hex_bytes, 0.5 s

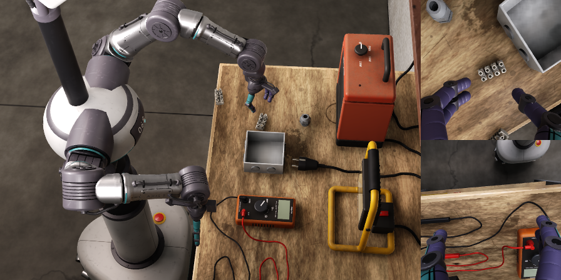R -106 1370 690, 0 100 0, 11 0 99, 83, tips 0 -50 96, 8 49 97, -8 49 97. L 47 1409 1048, 12 99 -11, -74 1 -68, 40, tips 0 26 96, 8 -25 96, -8 -25 96. Camera 1492, -5 83 55, 100 6 0

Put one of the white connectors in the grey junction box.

8008008008008008000008008008008008008008008008007C47CC8D075082BC35732800800800800800800800800800
